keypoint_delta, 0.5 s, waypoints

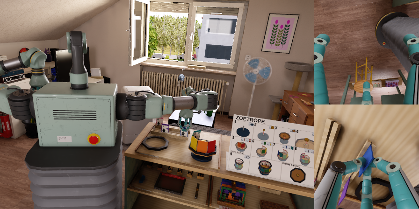R 212 626 1276, 0 100 0, -28 0 -96, 0, tips 0 -9 146, 6 5 145, -6 5 146. L -592 426 1112, 0 100 0, 100 0 10, 142, tips 0 82 147, 71 -41 147, -71 -41 147. Base. Camera 1588, 2 34 94, 100 -6 0

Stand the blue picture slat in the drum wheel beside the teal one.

R513456489496499496498499504t500513493i487491492m514490490 L500500500 B500500500
